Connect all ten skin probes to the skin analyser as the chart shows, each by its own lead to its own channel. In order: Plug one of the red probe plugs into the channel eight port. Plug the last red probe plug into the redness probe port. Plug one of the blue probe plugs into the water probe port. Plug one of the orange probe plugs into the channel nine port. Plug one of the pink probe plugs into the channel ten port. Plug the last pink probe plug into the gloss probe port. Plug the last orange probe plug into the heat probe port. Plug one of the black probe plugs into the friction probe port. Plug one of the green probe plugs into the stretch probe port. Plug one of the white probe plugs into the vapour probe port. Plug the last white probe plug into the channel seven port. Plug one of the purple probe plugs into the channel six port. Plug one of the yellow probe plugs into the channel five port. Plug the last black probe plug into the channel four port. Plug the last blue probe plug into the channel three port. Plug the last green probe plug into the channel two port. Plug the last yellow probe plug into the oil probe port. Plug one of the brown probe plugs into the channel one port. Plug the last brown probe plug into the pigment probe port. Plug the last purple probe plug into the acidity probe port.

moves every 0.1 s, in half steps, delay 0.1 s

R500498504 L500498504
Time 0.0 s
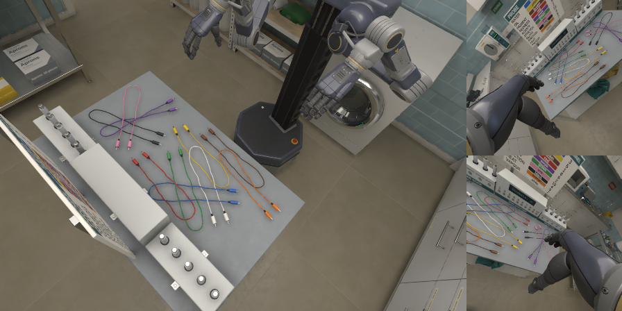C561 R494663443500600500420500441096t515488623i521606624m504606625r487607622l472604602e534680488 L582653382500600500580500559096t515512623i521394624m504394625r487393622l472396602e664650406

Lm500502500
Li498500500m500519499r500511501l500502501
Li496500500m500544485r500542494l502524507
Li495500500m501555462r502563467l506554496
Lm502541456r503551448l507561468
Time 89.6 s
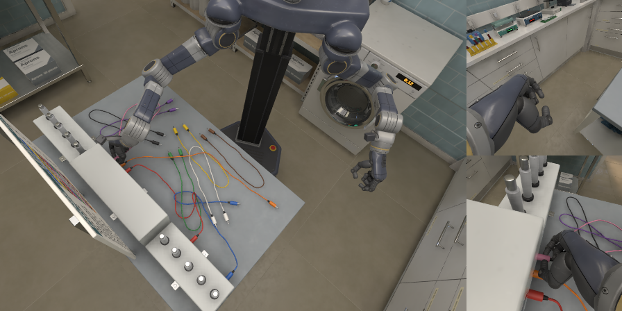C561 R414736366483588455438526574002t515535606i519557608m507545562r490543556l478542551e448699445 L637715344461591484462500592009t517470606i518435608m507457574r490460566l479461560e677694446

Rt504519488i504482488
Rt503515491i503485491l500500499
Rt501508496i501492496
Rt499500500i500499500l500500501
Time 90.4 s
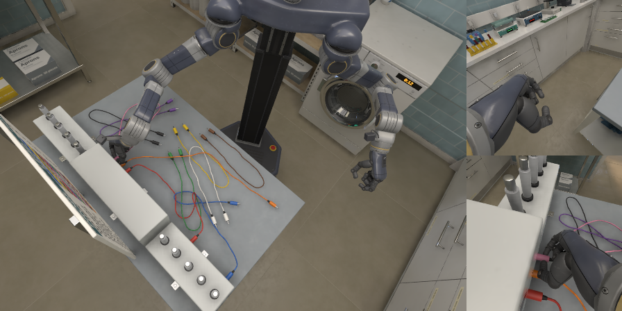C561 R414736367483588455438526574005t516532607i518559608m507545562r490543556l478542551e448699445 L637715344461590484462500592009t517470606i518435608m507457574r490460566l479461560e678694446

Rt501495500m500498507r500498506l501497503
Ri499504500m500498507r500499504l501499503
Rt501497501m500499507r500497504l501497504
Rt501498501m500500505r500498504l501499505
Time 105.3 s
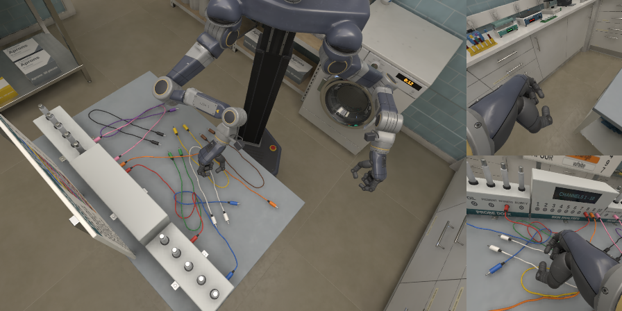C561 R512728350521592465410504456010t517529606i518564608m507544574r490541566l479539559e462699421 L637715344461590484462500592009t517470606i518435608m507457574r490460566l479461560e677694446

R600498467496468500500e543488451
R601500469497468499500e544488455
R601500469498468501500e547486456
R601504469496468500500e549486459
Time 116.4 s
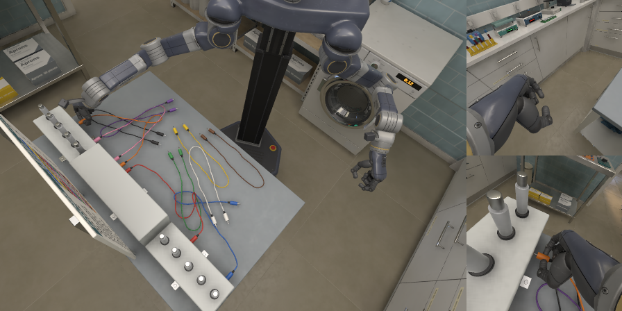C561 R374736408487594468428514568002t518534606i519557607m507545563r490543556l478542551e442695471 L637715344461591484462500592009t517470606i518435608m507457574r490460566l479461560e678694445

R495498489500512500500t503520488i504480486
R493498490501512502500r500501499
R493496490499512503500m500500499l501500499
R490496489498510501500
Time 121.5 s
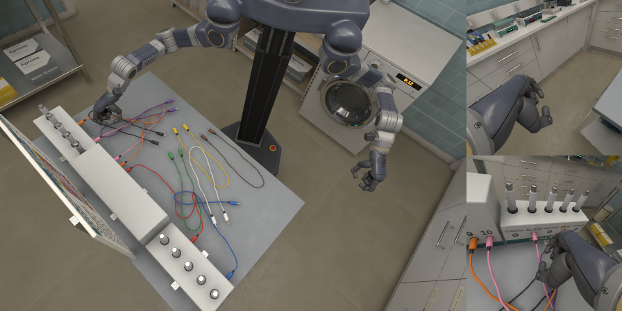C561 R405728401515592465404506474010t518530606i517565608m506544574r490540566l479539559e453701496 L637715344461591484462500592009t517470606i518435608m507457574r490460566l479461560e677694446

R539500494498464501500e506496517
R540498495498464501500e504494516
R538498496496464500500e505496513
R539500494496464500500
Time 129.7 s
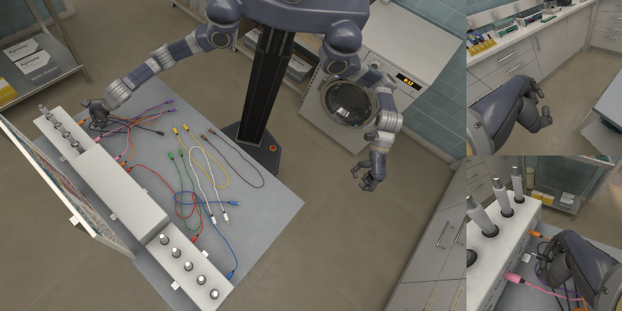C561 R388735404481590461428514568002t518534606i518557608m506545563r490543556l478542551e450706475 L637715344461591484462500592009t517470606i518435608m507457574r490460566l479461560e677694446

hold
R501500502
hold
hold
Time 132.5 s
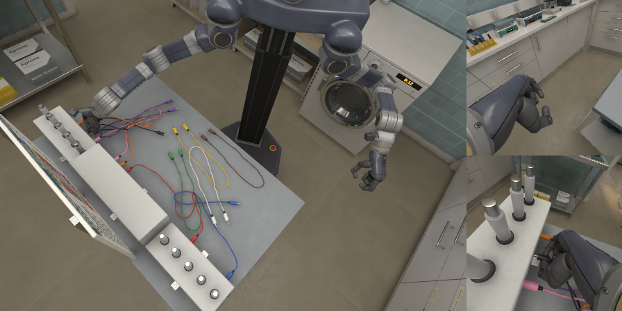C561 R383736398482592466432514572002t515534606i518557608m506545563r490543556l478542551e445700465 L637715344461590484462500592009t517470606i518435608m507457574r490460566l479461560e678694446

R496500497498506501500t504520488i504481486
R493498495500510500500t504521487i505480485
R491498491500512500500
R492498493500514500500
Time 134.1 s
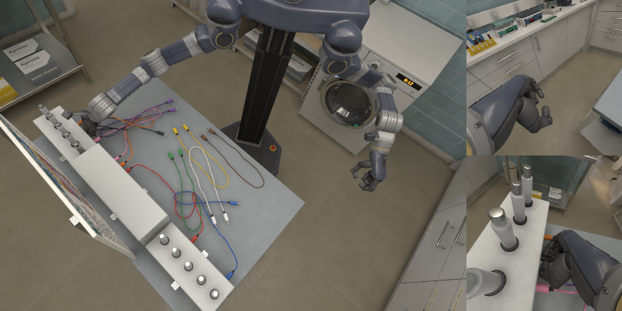C561 R381736396479592467439514578001t514535606i518557608m506545563r490543556l478542551e444699460 L637715344461591484462500592009t517470606i518435608m507457574r490460566l479461560e677694446

R504496507
R503496505500496500500t506520489i504482487
Rt506521488i504481486
Rt506521487i504480485
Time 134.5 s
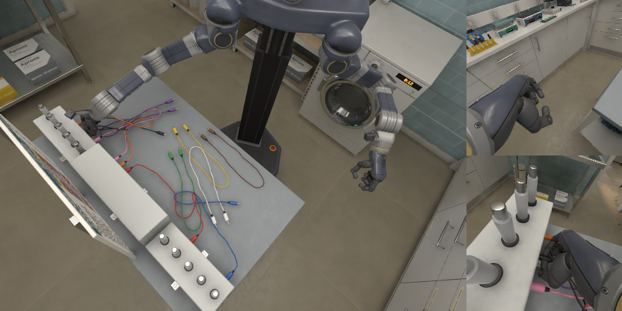C561 R382736396480592466435513574001t516535606i519556608m506545563r490543556l478542551e444699462 L637715344461591484462500592009t517470606i518435608m507457574r490460566l479461560e677694446

Rt505517491i503484490 L499500503t500503500i499497500
Rt502506497i501494497 L492502502500506500500
Rt500499500i500501500 L482506500500512500500i500498500
Rt499498500i499502500 L468512498500520500500
Rt499497500i499503499 L454516498500528500500
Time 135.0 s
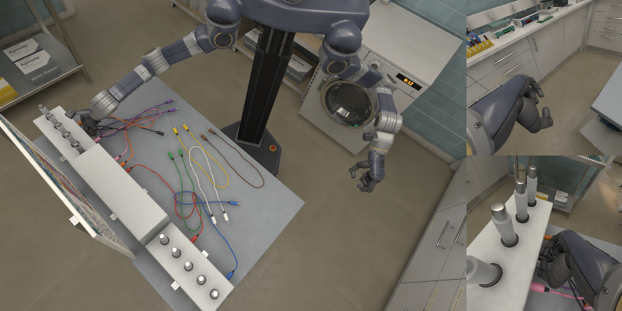C561 R382736397480592466435513575003t516533607i519558609m506545563r490543556l478542551e444699463 L634716344460591486468500595013t517473606i517433608m507457574r490460566l479461560e677695444

R502498504t499496499i499504499 L445520497500534500500
R502494504t501494501i499507499m500499505r500498504l500498504 L440520497498538501500e498500470
R502484504t502497500i500505500m500498507r500499504l500499503 L440520497498538501500e498498465
R504474504500496500500t502500500i500503500m500498508r500498507l501498506 L442520496500536500500e495500460
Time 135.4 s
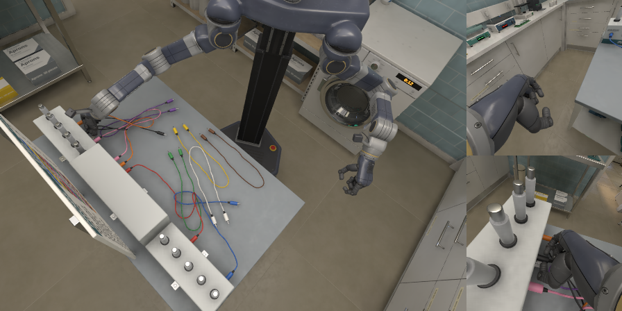C561 R382735397480592466435513575011t516528607i518563608m506544566r490542558l478541553e444699463 L621720343458591497494500600013t517473606i517433608m507457574r490460566l479461560e677695438

R513470504500490500500t501502499m500500506r500500504l500500503 L443520498500536500500e493502456
R523470502500482500500m500501504r500500503l500500503e497496524 L443518498500534500500e492502457
R536476500501474502500r500500502l500500502e500502531 L443518498500534500500e490504454
R543482496502466504500r500500502e507510537 L440520497498536501500e486504451
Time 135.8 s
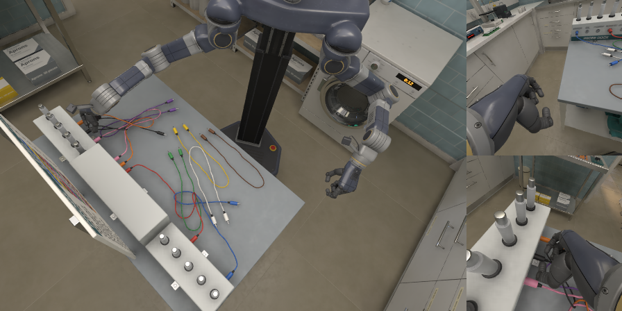C561 R386729397483592465428513568011t517529606i518565608m506543573r490541563l478540557e444699468 L608725343459591509521500598013t517473606i517433608m507457574r490460566l479461560e675695428

R546488494499464503500m500500501e511514535 L445522497498536501500
R548488493499464503500r500500501l501500501e513512534 L449520497500532500500
R546488494501464502500r500499501e512510532 L463514498500520500500
R543488496499466503500l500499501e510508529 L480508501500512500500
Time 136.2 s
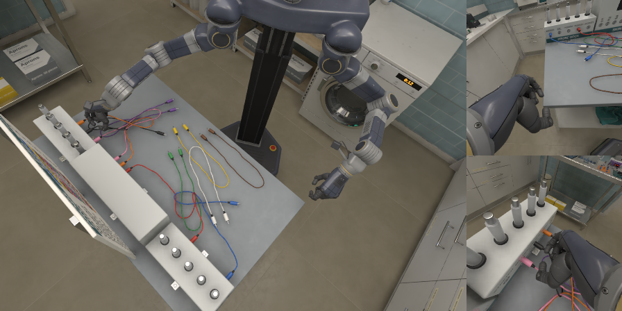C561 R395726396490592462413511549010t517529606i518565608m506544574r490541565l478540558e446701474 L597729342462591518543500590013t517473606i517433608m507457574r490460566l479461560e672696420

R545488495499466503500l500499501 L495504503
R547488496499464503500 L499500503
R545488495499466503500
R544488493499466503500
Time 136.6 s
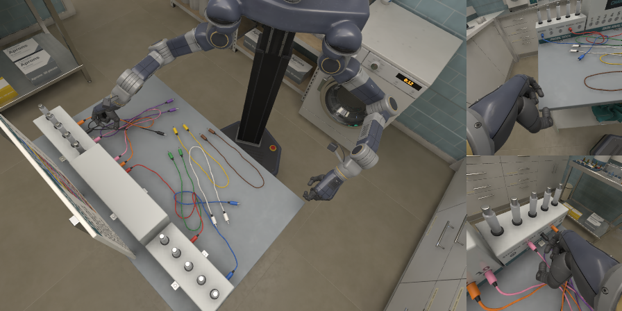C561 R406724394499592460403508521010t517529606i518565608m506544574r490540566l478539560e449703482 L595730342463591520548500588013t517473606i517433608m507457574r490460566l479461560e671696418

R544488493499466503500e508500525
R546488494499464503500e506498526
R546488494499464503500e508500525
R546488494497464504500e509502522
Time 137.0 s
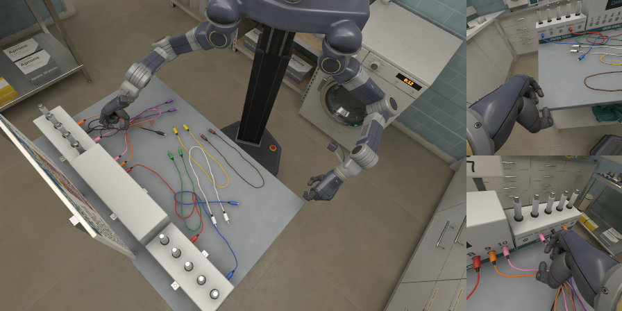C561 R416721392507592461400506495010t517529606i518565608m506544574r490540566l478539560e451704487 L595730342463591520547500588013t517473606i517433608m507457574r490460566l479461560e671696418

R546488494496464502500
R545488495498466501500
R544486493498466501500
R546488493496464502500
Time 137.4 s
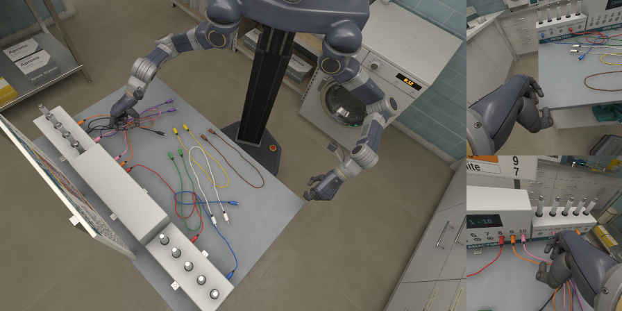C561 R426719391516591462405504469010t517529606i518565608m506544574r490540566l478539560e453704491 L595730342463591520547500588013t517473606i517433608m507457574r490460566l479461560e671696418

R546488494496464502500e503494514
R546488494496464502500e499490512
R544488493496466502500e497492508
R540490495498470501500
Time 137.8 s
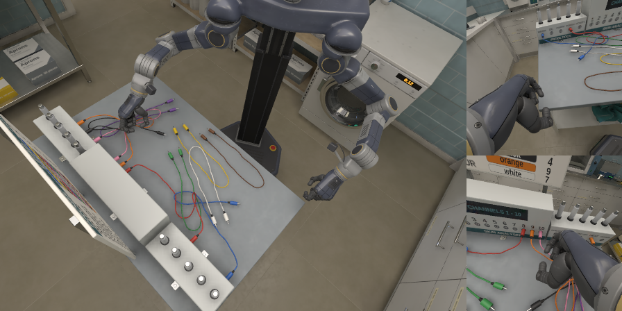C561 R437716389524591466417501444010t517529606i518565608m506544574r490540566l478539560e453703494 L595730342463591520547500588013t517473606i517433608m507457574r490460566l479461560e671696418

R529492496498478501500
R517494498498486501500
R509496500
hold
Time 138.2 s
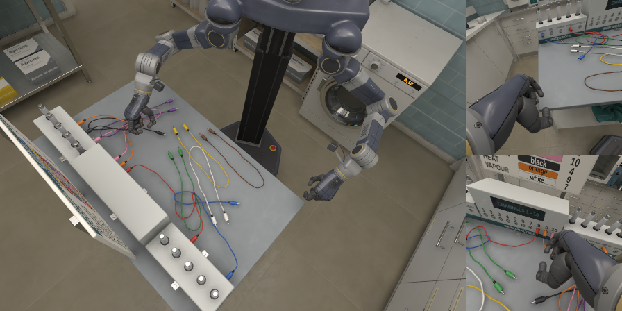C561 R442715388528591469426500433010t517529606i518565608m506544574r490540566l478539560e453702494 L595730342463591520547500588013t517473606i517433608m507457574r490460566l479461560e671696417

hold
hold
B500497497
B500489487
B500478472
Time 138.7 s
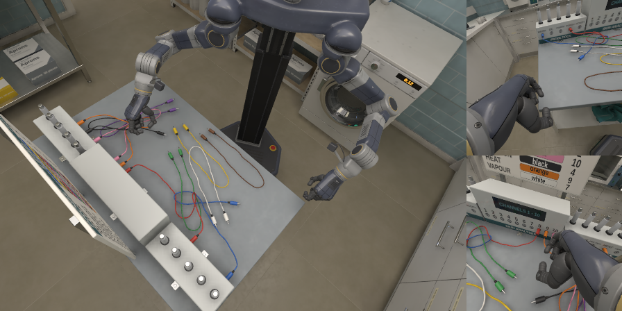C561 R442715389528591469426500433010t517529606i518565608m506544574r490540566l478539560e451702496 L593730342463591520548500588013t517473606i517433608m507457574r490460566l479461560e669696416

B500466458
B500456447
B499449438
B498444431
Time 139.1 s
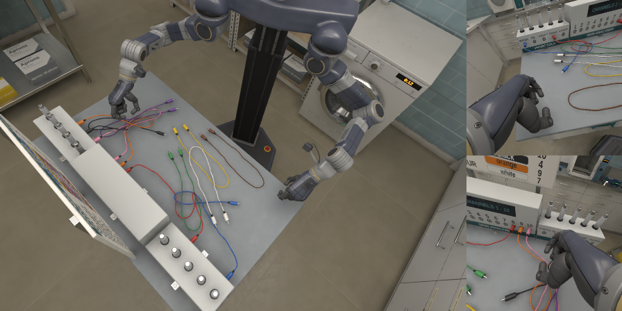C561 R415715411523591465417500444010t517529606i518565608m506544574r490540566l479539560e439702518 L559730343466591525560500580013t517473606i517433608m507457574r490460566l479461560e641696405

B498441428
B498441428
R502498504 B498443430
B499448436
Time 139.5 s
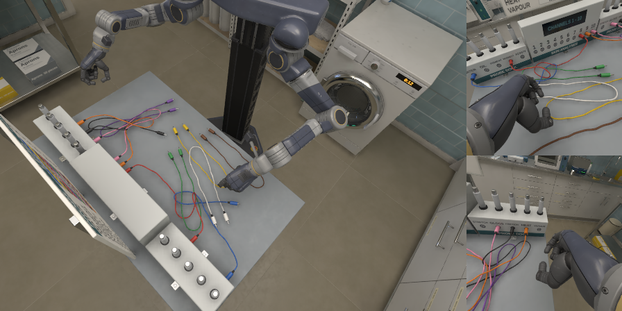C561 R380715452515591461407500463010t517529606i518565608m506544574r490540566l478539560e427702552 L506730355473591532576500565013t517473606i517433608m507457574r490460566l479461560e600696398

B500455445
B500464456
B500475469
B500487483
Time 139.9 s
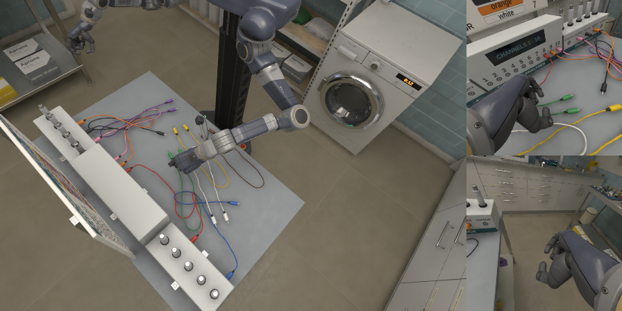C561 R361715486509590458402500478010t517529606i518565608m506544574r490540566l478539560e423702574 L470730371478591536585499553013t517473606i517433608m507457574r490460566l479461560e573696398

hold
hold
L504500498501500502500
hold
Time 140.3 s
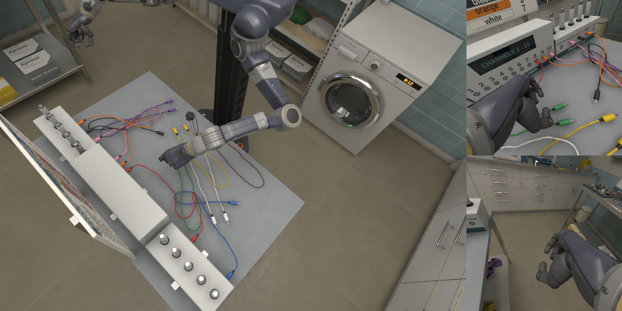C561 R360715489508591459402500480010t517529606i518565608m506544574r490540566l478539560e423702575 L467730372478591536586500551013t517473606i517433608m507457574r490460566l479461560e571696398

hold
hold
hold
hold
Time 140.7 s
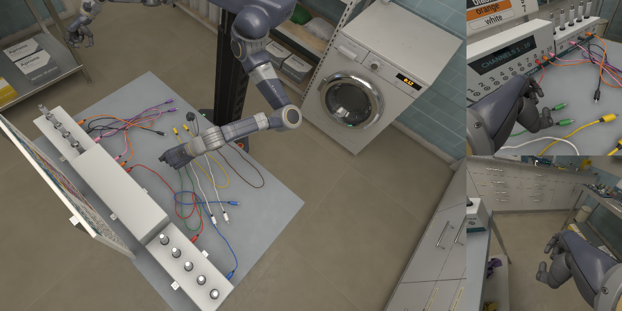C561 R360715490508591459402500480010t517529606i518565608m506544574r490540566l478539560e423702575 L467730372478591536586500551013t517473606i517433608m507457574r490460566l479461560e571696398

L498508505502500499500t500499500i500501500
L493518513503500496500
L486534521504498494500
L482548527504498491500
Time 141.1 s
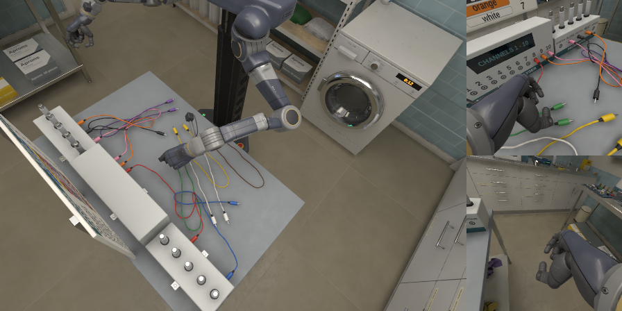C561 R360715490508591459402500480010t517529606i518565608m506544574r490540566l479539560e423702575 L466732373479590537586498551012t517473606i517433608m507457574r490460566l479461560e571697398

L482552527506500490500
L486546521504500491500e481508494
L491538513e487506497
L496532506
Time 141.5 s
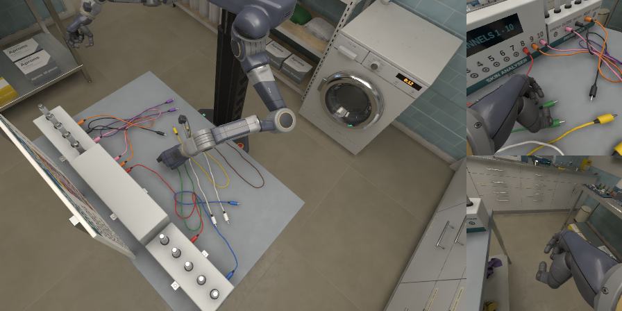C561 R360715490508591459402500480010t517529606i518565608m506544574r490540566l478539560e423702575 L462743378485590541585490552012t517472606i517434608m507457574r490460566l479461560e566700397

L501522502500498500500
L501512502
L502510504
hold
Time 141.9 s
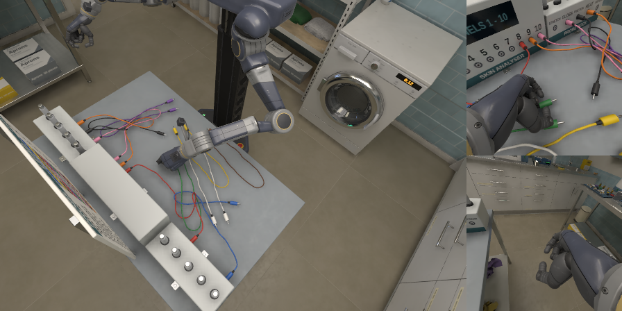C561 R360715490508591459402500480010t517529606i518565608m506544574r490540566l478539560e423702575 L462747379486590541585490552013t518473606i517434608m507457574r490460566l479461560e565701397

hold
L504504503
L503502501
hold
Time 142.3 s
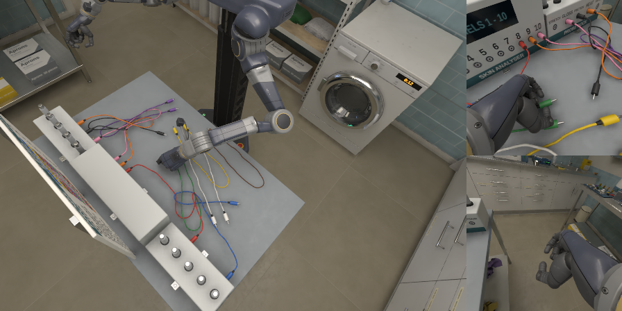C561 R360715490508591459402500480010t517529606i518565608m506544574r490540566l478539560e423702575 L462747379487590541585489552013t518473606i517434608m507457574r490460566l479461560e565701397

L503502501
hold
hold
Lt499496500i500504500
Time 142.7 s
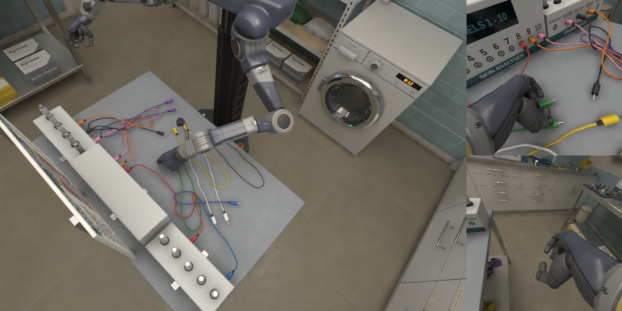C561 R360715490508591459402500480010t517529606i518565608m506544574r490540566l479539560e423702575 L462747379486590541585489552013t518473606i517434608m507457574r490460566l479461560e565701397

Lt499495500i500505500
Li500505500
Lt499497500i501505500
Li501505500
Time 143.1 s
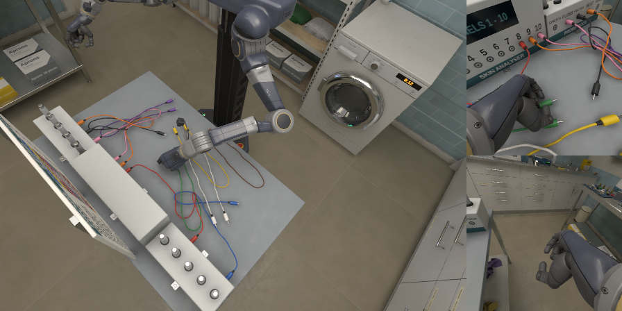C561 R360715490508591459402500480010t517529606i518565608m506544574r490540566l478539560e423702575 L462747379486590541584489552006t519469606i518438608m507457574r490460566l479461560e565701397

Lt499498500i501505500
Lt499497500i500505500
Lt499501500i500501500
Lt500497498i501504497m500500499r500500499l500500499
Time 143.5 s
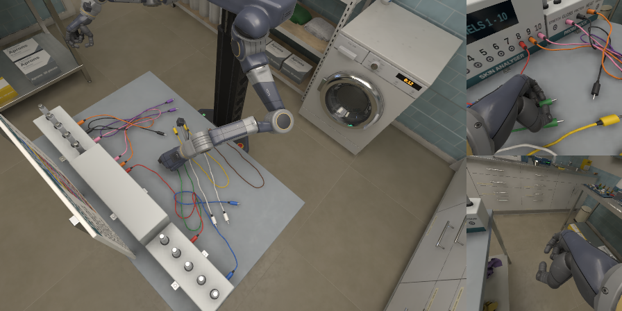C561 R360715490508591459402500480010t517529606i518565608m506544574r490540566l478539560e423702575 L462747379486590541585489552002t518467607i519443608m507457574r490460566l479461560e565701397

Lt500492495i502508494m500500497r500500497l500500497
L503500501t501488494i502511493
L503494501m500500497r500500497
L501484502500498500500t500488494i502513493m500500497r500500497l501499498
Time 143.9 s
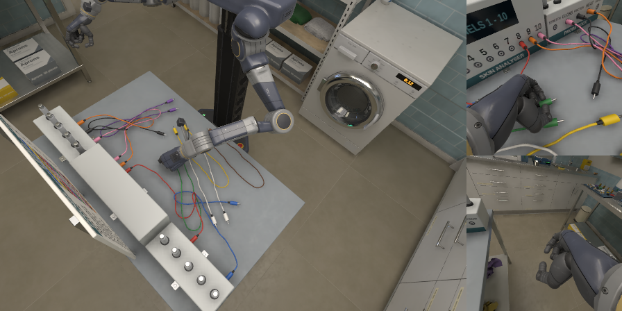C561 R360715490508591459402500480010t517529606i518565608m506544574r490540566l478539560e423702575 L462747379486590541585490552002t519467606i518443608m507457572r490460563l479461557e566701397

L496472502500494500500t500491495i502509495m500500497l501499498
L490464503500488500500t499494497i500506497m500500497r500500497l501499498
L480460505500478500500t500494497m500500497r500500497l500500498
L472458507500470500500m500500497l500500498e484486481
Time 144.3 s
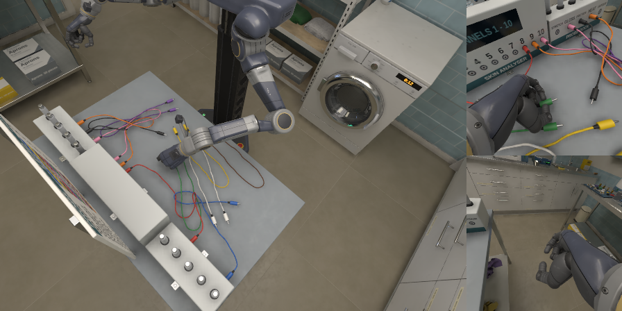C561 R360715490508591459402500480010t517529606i518565608m506544574r490540566l478539560e423702575 L460741379483590540581489558002t518467607i519443608m507457568r490460560l479460555e565699396

L468458507500466500500m500500497r500499497l500500498e480486479
L468458507500466500500
L468460507500464500500m500499498l500499498
L468464507500462500500r500499499
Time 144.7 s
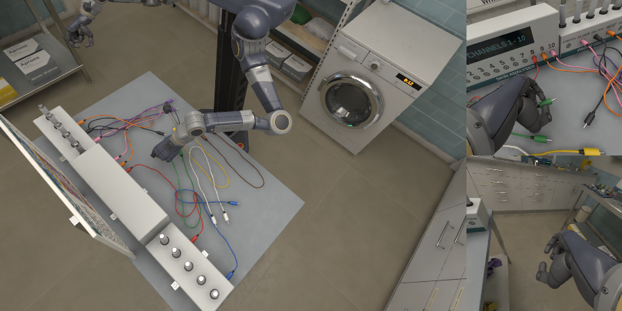C561 R360715490508591459402500480010t517529606i518565608m506544574r490540566l478539560e423702575 L453732380474590535563489576002t518467607i518443608m507457565r490459557l479459552e559697391

L466474508500462500500m500499498
L467486510502464499500m500499499r499498499
L469494509503466501500e446504487
L469498509500466500500e447504489
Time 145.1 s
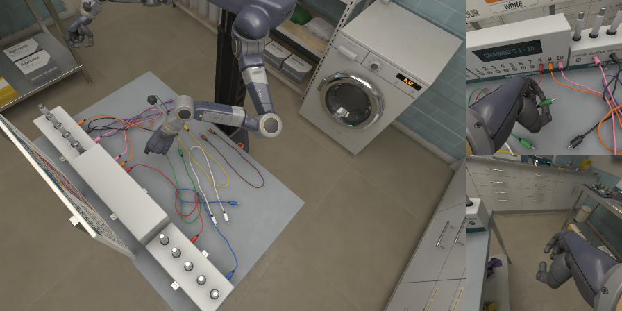C561 R360715490508591459402500480010t517529606i518565608m506544574r490540566l478539560e423702575 L445728381466590527540488591003t518467607i518443608m507455563r490458556l478459551e549698388

L468500507500464500500e439504491
L468500507500464500500t500494496
L469500509500466500500
L469498509500466500500
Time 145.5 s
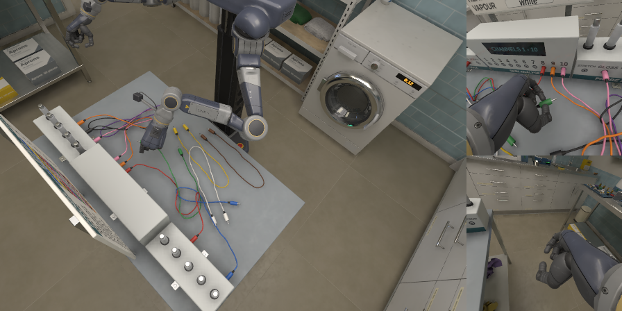C561 R360715490508591459402500480010t517529606i518565608m506544574r490540566l478539560e423702575 L438728382460590518518488598003t518467607i518443608m507455563r490457556l478458551e539699387

L468500507500466500500
L468500507500464500500
L468500507500464500500e428492505
L470498506500466500500e432488508
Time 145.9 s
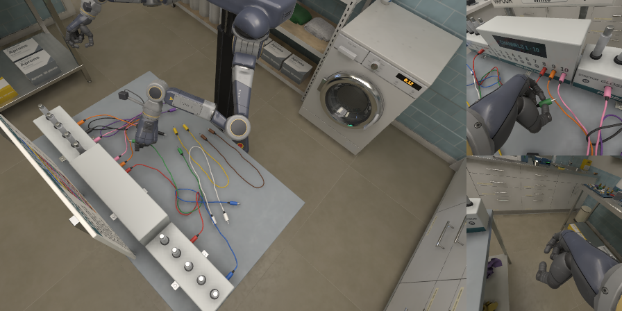C561 R360715490508591459402500480010t517529606i518565608m506544574r490540566l478539560e423702575 L429728384457590506488487599002t518466606i518442609m507455563r490457556l478458551e520699388

L470498506500466500500e433490514
L469500509500466500500e429490518
L467500510500464500500
L466498508501464502500
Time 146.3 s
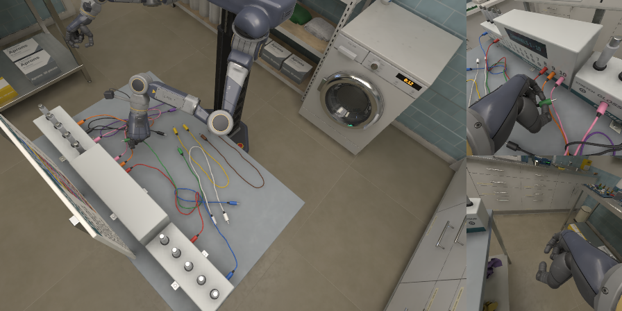C561 R360715490508591459402500480010t517529606i518565608m506544574r490540566l479539560e423702575 L423728385457590496466487593002t518466606i518442609m507455563r490457556l478458551e508698390

L468500507501466502500t501495498
L470506506500466500500
L468512507500466500500
L468518507500468500500
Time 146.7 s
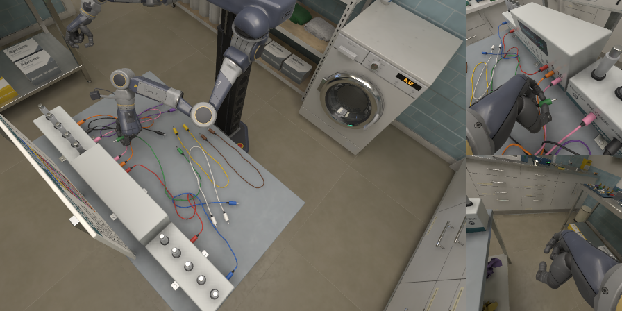C561 R360715490508591459402500480010t517529606i518565608m506544574r490540566l478539560e423702575 L415728386459590485443487581002t518466606i518443609m507455563r490457556l478458551e494696397

L473524505501476502500
L481526498499484503500t501494497i502508495
L489524496498492501500t500495498i501507496
L494516496500498500500
